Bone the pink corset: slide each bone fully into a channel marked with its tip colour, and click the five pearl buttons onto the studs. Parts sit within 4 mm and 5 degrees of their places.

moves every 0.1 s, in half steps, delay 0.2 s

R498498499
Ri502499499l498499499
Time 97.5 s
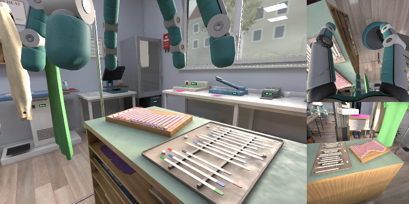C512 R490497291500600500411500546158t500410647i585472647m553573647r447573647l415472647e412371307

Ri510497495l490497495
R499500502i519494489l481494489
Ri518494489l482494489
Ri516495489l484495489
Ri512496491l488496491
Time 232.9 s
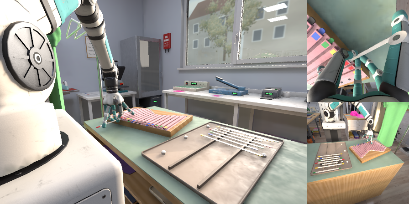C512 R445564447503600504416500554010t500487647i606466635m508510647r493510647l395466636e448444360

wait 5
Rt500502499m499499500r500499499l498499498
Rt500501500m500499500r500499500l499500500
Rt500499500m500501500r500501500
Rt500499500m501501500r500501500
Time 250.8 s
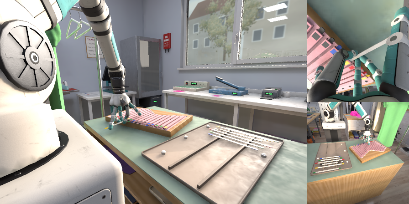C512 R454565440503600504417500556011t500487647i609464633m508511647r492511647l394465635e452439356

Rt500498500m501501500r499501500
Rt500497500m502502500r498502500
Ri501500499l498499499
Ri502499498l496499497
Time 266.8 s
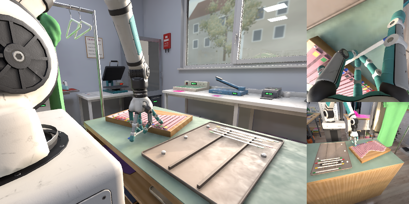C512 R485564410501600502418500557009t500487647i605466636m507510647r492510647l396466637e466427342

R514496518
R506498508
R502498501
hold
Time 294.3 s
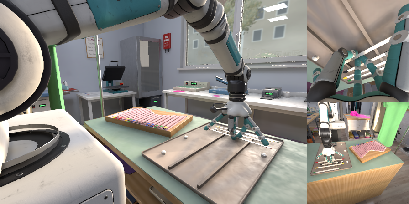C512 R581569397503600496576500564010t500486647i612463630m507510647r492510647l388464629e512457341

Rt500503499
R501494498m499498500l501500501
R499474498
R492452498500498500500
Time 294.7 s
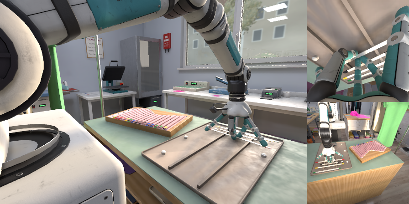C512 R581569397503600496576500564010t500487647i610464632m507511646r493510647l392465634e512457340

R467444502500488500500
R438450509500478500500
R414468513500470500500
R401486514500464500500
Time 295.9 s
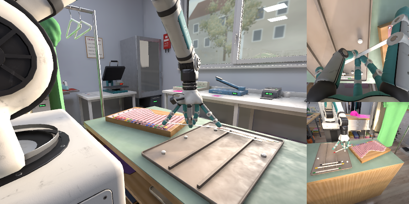C512 R531558406505600499523500597010t500487647i609464632m507511647r493510647l391465633e484431339

R395498516501462502500
R395498514499462502500
R397498515499462502500
R397498515499464502500
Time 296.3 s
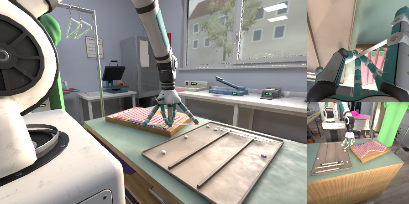C512 R508558409504600500495500600010t500487647i609464632m507511647r493510647l391465633e474427339

R395496516500464500500
R395498514502462501500
R395498514501462502500
R397498515499462502500
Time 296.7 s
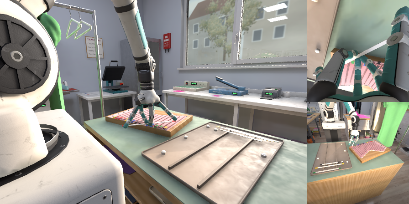C512 R486558413505600501467500595010t500487647i609464632m507511647r493510647l391465633e465425340

R395498516499462502500
R395498516499462502500
R397496515499462502500
R397498515499462502500
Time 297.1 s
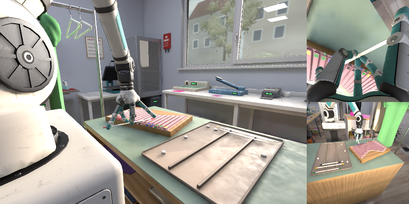C512 R463558417503600502442500582010t500487647i609464632m507511647r493510647l391465633e456425341

R399502513501464502500
R406508513502466501500
R430510509500474500500t500502499i499500501m499497498r501497498
R453510506499482502500
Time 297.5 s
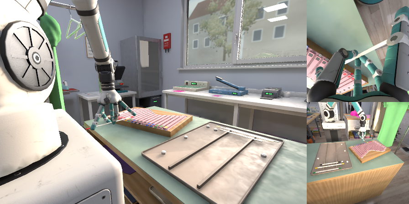C512 R442558420503600503423500563010t500487647i609464632m507511647r493510647l391465633e447427343

R475506502501490502500
R488502499
hold
hold
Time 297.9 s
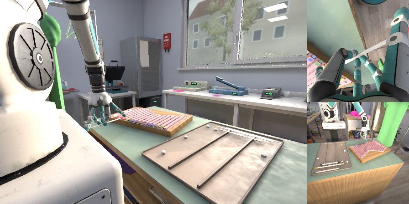C512 R435560422502600503417500556009t500487647i609465633m507510646r493509647l391465633e444428345

hold
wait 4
R502504501500498500500
R503512503500496500500
R501516502m499499499r501499499
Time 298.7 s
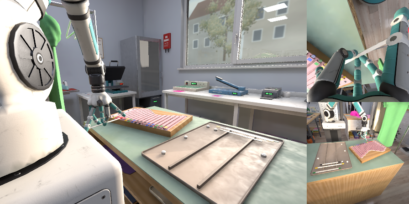C512 R435560422502600503417500556009t500487647i609465633m507510646r493509647l391465633e444429345

R500516500
R501514496
R501510496
R501504498
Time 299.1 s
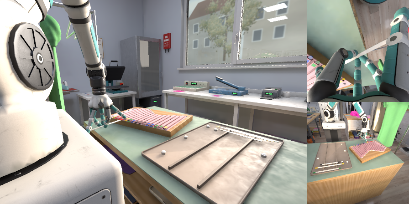C512 R435564422502600503417500555010t500487647i609465633m507510646r492510647l391465633e444431347

hold
hold
hold
hold
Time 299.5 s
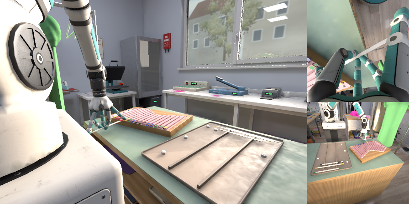C512 R435565422502600503417500555010t500487647i609465633m507510646r492510647l391465633e444431348

R501498498500498500500
R502498501
R505498505
R510496511t500504498
R516496519501500498500
R522494528502500499500
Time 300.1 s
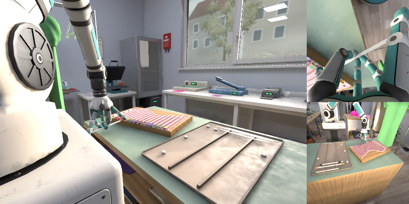C512 R436565424502600503416500554010t500487647i609465633m507510646r492510647l391465633e444432349

R527494538502500499500
R534496546
R536498551
R538498553
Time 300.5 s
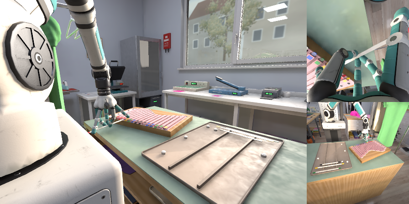C512 R441564431502600504416500554010t500487647i609465633m507511646r492510647l391465633e447435352

R532498543
R523498531502500499500
R512496516
R506496508
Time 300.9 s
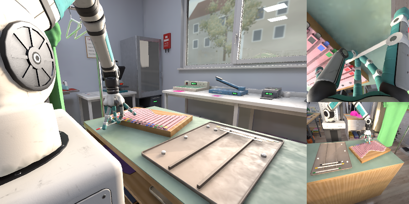C512 R448565441503600504416500554010t500487647i608465633m507511646r492510647l391465633e450441357

hold
hold
hold
hold
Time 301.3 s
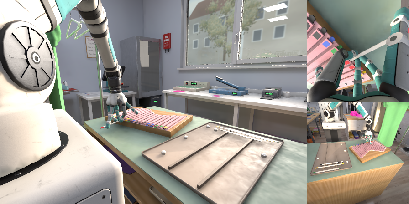C512 R450564443503600505416500554010t500487647i608465633m507511646r492510647l391465633e450441358

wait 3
Rt500502500m500499500r500499500
Rt500501500m500499500r500499500
Rt500499500m500501500r500501500
Rm500501499r500501499
Rt500499499m501501499r499501499
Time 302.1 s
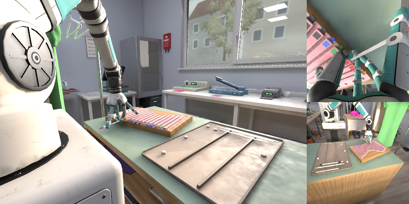C512 R450564443503600505416500554011t500487647i608465633m508511647r492511647l391465633e450441358

Rt500498500m501501500r499501500
Rr498502500
Rt500498500i501500499l499500499
R494492490i503499498m501501500l497499498
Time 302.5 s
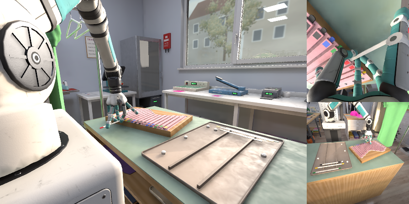C512 R450564443503600505416500554014t500485647i608465633m508512646r491512646l391465633e450441358

R487480478
R478478459i503499497l497499497
R469486438500502500500i503499497
R461494426l498499498
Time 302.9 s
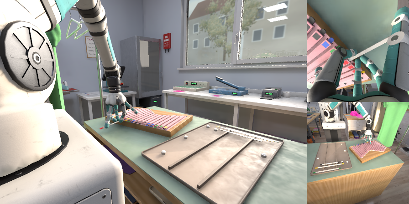C512 R448562441503600505416500554017t500484647i610464632m509513646r490513646l390464632e449437354

R458498421
R457500419
R459500419499502502500
R463500426
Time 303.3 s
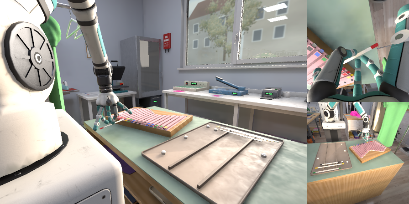C512 R440562425503600505416500555017t500484647i612463629m509513646r490513646l388463630e445429346

R469500438498502499500
R478506457498502499500
R489518479
R505522505
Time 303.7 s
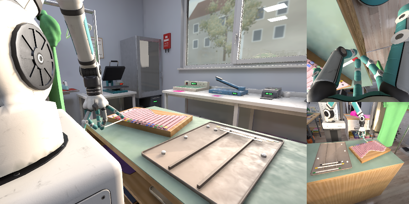C512 R432562411503600505417500556017t500484647i612463629m509513646r490513646l388463629e442424339

R522512528
R536500551
R549496566
R554496578
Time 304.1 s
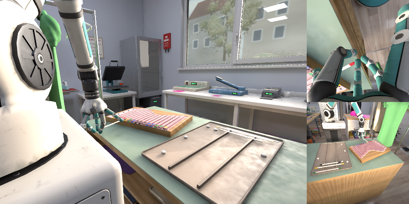C512 R434565414503600504417500556017t500484647i612463629m509513646r490513646l388463629e444428344

R557496581
R553496574
R546496563
R535496548
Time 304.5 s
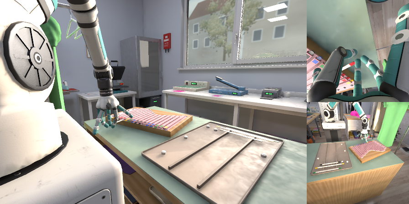C512 R446565431503600504417500556017t500484647i612463629m509513646r490513646l388463629e449435353

R523498533
R512498518
hold
R502496499
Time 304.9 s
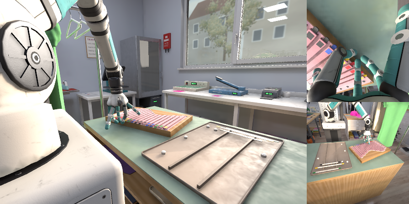C512 R452565441503600504417500556016t500484647i612463629m509513646r491513646l388463629e451440357

hold
Rr497500501
R498488493
R493468488r496500502
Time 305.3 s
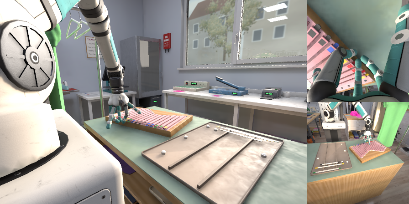C512 R453565441503600504417500556016t500484647i612463629m509513646r492513646l388463629e451440357

R508456484500506500500r498500501
R544456482502518501500r501500500
R577470481502528501500
R594484481500534500500
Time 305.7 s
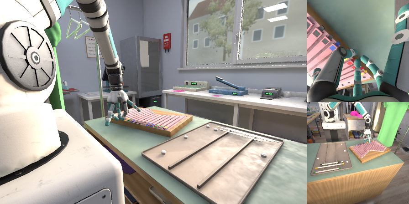C512 R454558439503600504419500559017t500484647i612463629m509513646r489513647l388463629e453435352

R600494481499538502500
R603498479500538500500
R605498478500538500500
R603496479500538500500
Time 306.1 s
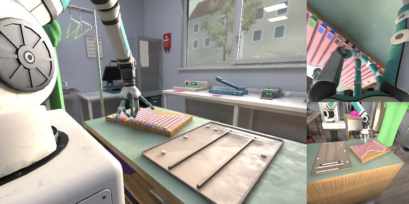C512 R474556435503600504437499578017t500484647i612463629m509513646r490513647l388463629e462434350

R603496479502538501500
R603498479502538499500
R603498479501538498500
R602496481500538500500
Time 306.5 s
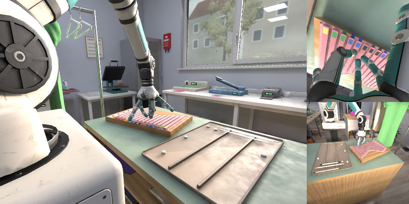C512 R496555431504600504461498592017t500484647i612463629m509513646r490513647l388463629e471434349

R604496482502538501500
R604498480502538499500
R603496479501536498500
R601496479501536498500
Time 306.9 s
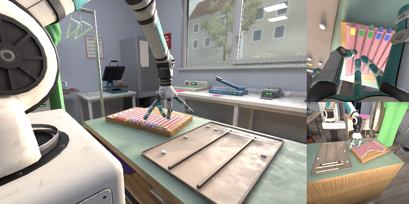C512 R519555428504600503488497599017t500484647i612463629m509513646r490513647l388463629e481438348

R603498479501538498500
R603498479502538499500
R603496479502538499500
R603496479501538498500
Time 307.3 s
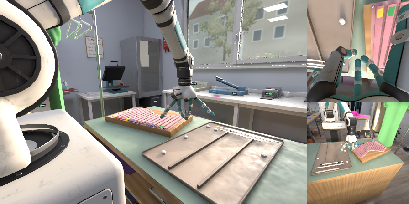C512 R541555424506600502516497599017t500484647i612463629m509513646r490513647l388463629e491443347

R602498481500538500500
R602498481502538499500
R603498479502536499500
R603496479501536498500
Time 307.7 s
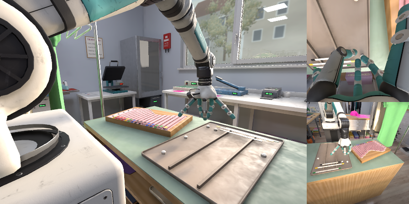C512 R563555420506600501543497590017t500484647i612463629m509513646r490513647l388463629e501452347

R600498481501536498500
R593498483501534498500
R579498483501530498500
R557498486501524498500
